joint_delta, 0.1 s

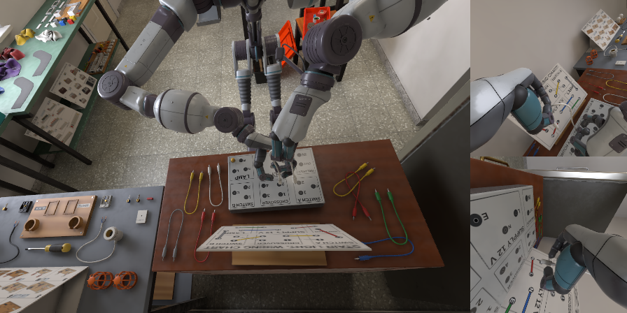R joints 93 45 -84 116 23 -30 -15, 755 18 139, 87 10 -49, -9 99 6, 13, tips 24 34 134, 26 79 135, 9 54 93. L joints -34 141 63 109 74 -41 52, 764 29 320, 16 -8 -98, -85 50 -18, 0, tips 24 -48 134, 28 -64 136, 9 -56 79. Torso joints 463. Base. Camera 1030 -27 799, -49 -12 -86, 3 99 -16

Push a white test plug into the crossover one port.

R508487496473510513492494t500504499i500495500m500500499 L500500500501499500501500t501491495i502509494m500500499 B500500500
